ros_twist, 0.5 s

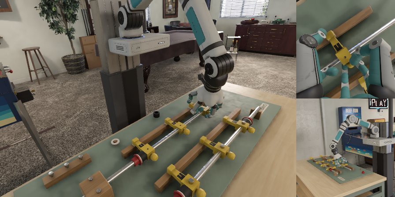R 574 -20 55, -24 28 -93, 97 8 -23, 71, tips 0 -84 145, 26 -8 109, 16 18 149, -15 17 149, -26 -8 108. Base. Camera 865 -600 452, -67 58 -47, 67 74 -6

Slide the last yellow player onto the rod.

twist: {linear: {x: 0.000, y: 0.002, z: -0.001}, angular: {x: 0.00, y: 0.00, z: 0.00}}
gripper: {position: 0.077}
thumb: {thumb_x: 0.000, thumb_y: 0.011, thumb_z: 0.008}
index: {index_x: 0.000, index_y: 0.000, index_z: 0.000}
middle: {middle_x: 0.020, middle_y: 0.011, middle_z: 0.001}
ring: {ring_x: -0.020, ring_y: 0.010, ring_z: 0.001}
little: {little_x: 0.000, little_y: 0.000, little_z: 0.000}
cmd_vel: {linear: {x: 0.000, y: 0.000}, angular: {z: 0.000}}
